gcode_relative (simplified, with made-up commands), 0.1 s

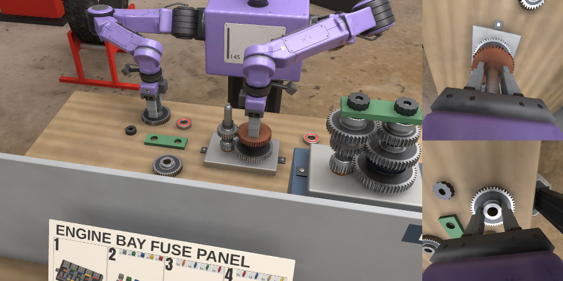R 338 -294 831, 0 0 -100, -100 2 0, 39. L 478 43 915, -1 0 -100, 100 -2 -1, 38. Base. Camera 1388 95 1662, -74 -14 -66, -18 98 -1

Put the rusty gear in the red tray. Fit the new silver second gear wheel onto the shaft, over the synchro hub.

T1 G91 G1 X0.6 Y1.4 Z15.8 A0.0 B0.0 C0.0 S29.1
T2 G91 G1 X0.1 Y0.0 Z16.1 A0.0 B0.0 C0.0 S0.1
